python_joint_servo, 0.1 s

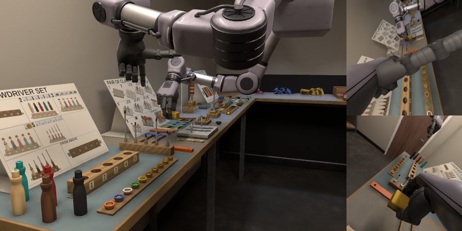R joints 18 1 83 -141 98 97, 466 -78 983, 1 0 -100, 1 100 0, 34, tips 13 20 124, 22 69 125, 5 69 125, -12 43 56, -28 40 51. L joints 7 56 108 -102 87 138, 390 329 1123, -9 15 -99, -49 85 17, 76, tips 122 -1 32, 30 -143 97, 5 -40 64, -11 -38 59, -27 -36 55. Torso joints 763. Base. Camera -4 1054 1196, 37 -91 -18, -93 -37 0
right.servo_j([0.320, 0.023, 1.454, -2.464, 1.717, 1.696])
right.gripper.move(0.034)
right.move_thumb(0.013, 0.020, 0.124)
right.move_index(0.022, 0.069, 0.125)
right.move_middle(0.005, 0.069, 0.125)
right.move_ring(-0.012, 0.043, 0.056)
right.move_little(-0.028, 0.040, 0.051)
left.servo_j([0.129, 0.975, 1.883, -1.779, 1.523, 2.406])
left.gripper.move(0.076)
left.move_thumb(0.122, -0.001, 0.032)
left.move_index(0.030, -0.143, 0.097)
left.move_middle(0.005, -0.040, 0.064)
left.move_ring(-0.011, -0.038, 0.059)
left.move_little(-0.027, -0.036, 0.055)
torso.move(0.763)
base.move(0.000, 0.000, 0.000)

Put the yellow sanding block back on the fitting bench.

right.servo_j([0.242, 0.051, 1.506, -2.436, 1.689, 1.711])
right.gripper.move(0.019)
right.move_thumb(0.019, 0.061, 0.109)
right.move_index(0.021, 0.049, 0.119)
right.move_middle(0.005, 0.051, 0.117)
left.servo_j([0.129, 0.974, 1.883, -1.781, 1.524, 2.406])
left.gripper.move(0.075)
left.move_index(0.031, -0.143, 0.097)
left.move_ring(-0.011, -0.037, 0.059)
left.move_little(-0.027, -0.035, 0.055)
